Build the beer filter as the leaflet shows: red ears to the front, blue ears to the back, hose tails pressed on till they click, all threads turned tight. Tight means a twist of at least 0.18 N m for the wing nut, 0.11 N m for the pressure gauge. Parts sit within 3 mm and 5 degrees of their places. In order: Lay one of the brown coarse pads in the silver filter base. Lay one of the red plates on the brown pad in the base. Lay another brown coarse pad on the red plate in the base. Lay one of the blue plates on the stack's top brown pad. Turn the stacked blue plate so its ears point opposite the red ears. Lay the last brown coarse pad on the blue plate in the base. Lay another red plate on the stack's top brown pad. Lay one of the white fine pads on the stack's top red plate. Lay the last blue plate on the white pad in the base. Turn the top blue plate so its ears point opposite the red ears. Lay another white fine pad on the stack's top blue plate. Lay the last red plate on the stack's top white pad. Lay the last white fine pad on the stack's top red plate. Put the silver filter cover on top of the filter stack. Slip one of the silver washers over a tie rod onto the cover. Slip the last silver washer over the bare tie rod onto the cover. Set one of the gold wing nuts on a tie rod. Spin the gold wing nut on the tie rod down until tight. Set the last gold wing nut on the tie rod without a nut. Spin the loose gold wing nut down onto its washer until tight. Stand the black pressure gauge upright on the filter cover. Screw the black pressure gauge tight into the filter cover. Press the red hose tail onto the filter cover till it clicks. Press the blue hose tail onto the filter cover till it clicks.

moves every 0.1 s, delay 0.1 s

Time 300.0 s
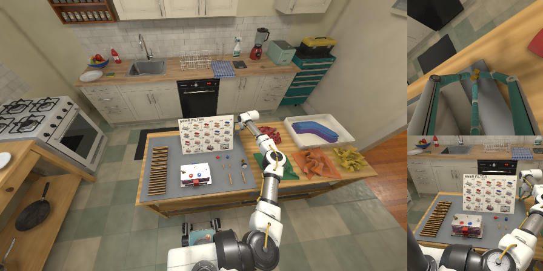C552 R572737449482594531557535426026t500480700i517510700m483510700e590658334

hold
hold
R498500498
R498503498
R498509498
R498513499501500500500
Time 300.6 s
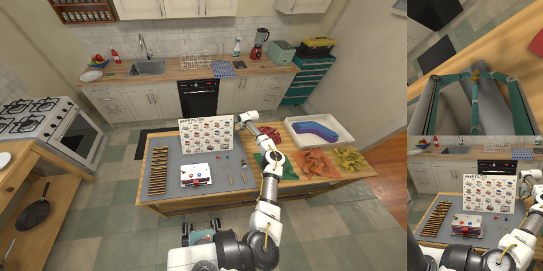C552 R572738449483594531557535426026t500480700i517510700m483510700e590659334

R498515499
R499514499
R499509498
R499505497
hold
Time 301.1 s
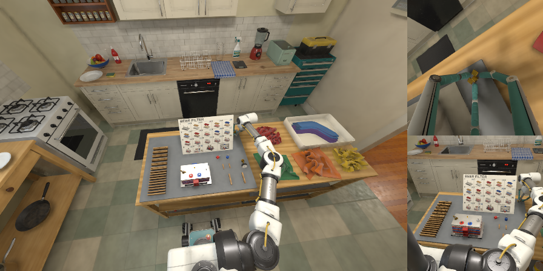C552 R572743450482593531557536426025t500480700i517510700m484509699e589662335

R499502498
Rm498502501
Rt500505500i496498500m503499501
hold
Rt500505500i495498500
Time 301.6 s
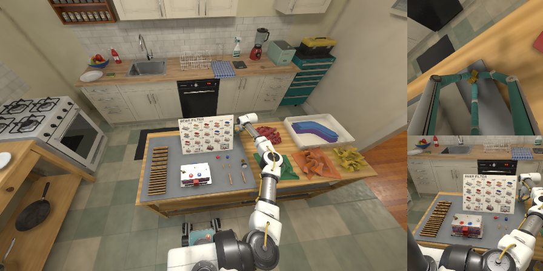C552 R572743450482593531557536426019t500484700i514508699m486506699e589662335

Rt500505500i496498500m504499501
Rt500504498i495497498m505499498
Rt500505498i493496497m507498498
hold
Ri494497498
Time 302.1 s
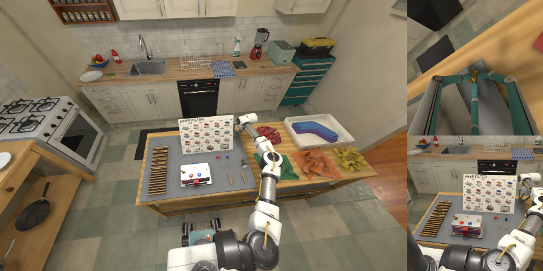C552 R572743450482593531557536426014t500486699i512507699m488506699e589662335

hold
hold
R499499497
R500498495i496497499m503498499
R502496490500499500500
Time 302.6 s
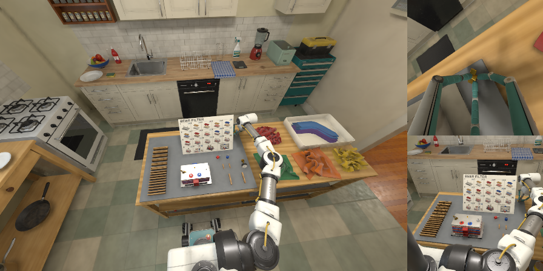C552 R572743450482593531557536426012t500486699i510507698m490506698e589662335

R504495485500498500500i499497500m500498500
R506494478500497500500i500498500
R507494474500496500500i500497499e531494483
R506495475500496500500t500503499
R504496480t500504499i497496498m501497499
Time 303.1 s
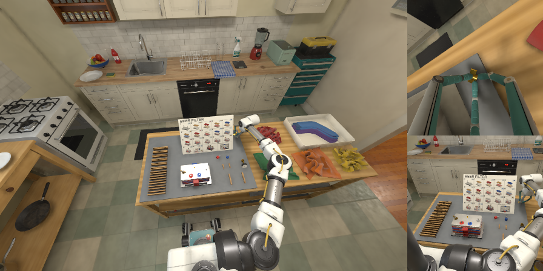C552 R574742443481593531560536428012t500487699i511507699m490505699e600660329

R502497486500498500500
hold
hold
Rt500505499i498496500
hold
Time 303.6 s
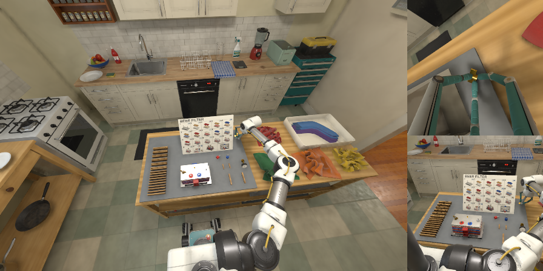C552 R574742440481593530561536429011t500487699i510507699m490505698e604659327

hold
R500498493500499500500
R501498487500498500500
R504498474500496500500
R506498464500494500500t500504499i498495498m501498500
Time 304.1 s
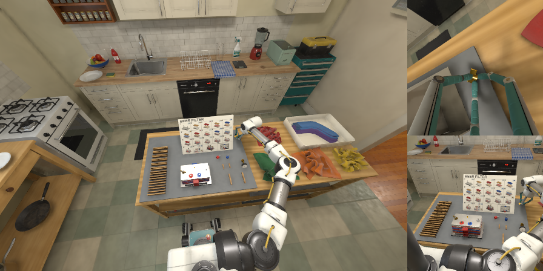C552 R575742437480593530562536430011t500487699i511507700m490505698e607659324

R508498454500491499500
R508498450499488499500e535496468
R507497448498483497500e531495469
R506497449497479496500e525494474
R505497452497473494500
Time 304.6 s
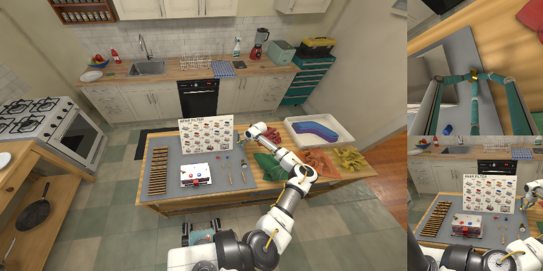C552 R578741419478594526574533442011t500487699i511507699m490505699e620657313

R504497457497469492500
R502498462497464490500
R500497467498462488500
R498498472499462487500
R497499477500463486500
